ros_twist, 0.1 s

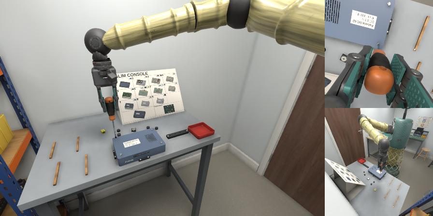R 839 -179 216, -2 -1 -100, 46 89 -1, 31. Base. Camera 329 110 472, 57 -70 -44, -77 -63 1

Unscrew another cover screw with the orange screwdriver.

twist: {linear: {x: 0.002, y: 0.013, z: 0.000}, angular: {x: 0.00, y: 0.00, z: 1.87}}
gripper: {position: 0.022}
cmd_vel: {linear: {x: 0.000, y: 0.000}, angular: {z: 0.00}}
